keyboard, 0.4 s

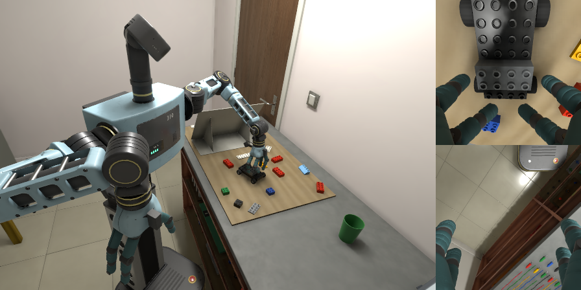R -133 449 313, 0 100 0, 51 0 86, 112, tips 19 -66 131, 19 66 131, -19 66 131, -19 -66 131. L 237 760 995, 8 99 -12, 73 2 69, 77, tips 19 44 131, 19 -50 131, -19 -20 129, -19 19 128. Base. Camera 1702, 2 53 85, 100 -4 0

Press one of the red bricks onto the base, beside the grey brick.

L> d75 r23 w27 i1 q29 z10 thumb 0 -3 1 index 0 9 0 middle 0 -7 0 ring 0 6 0
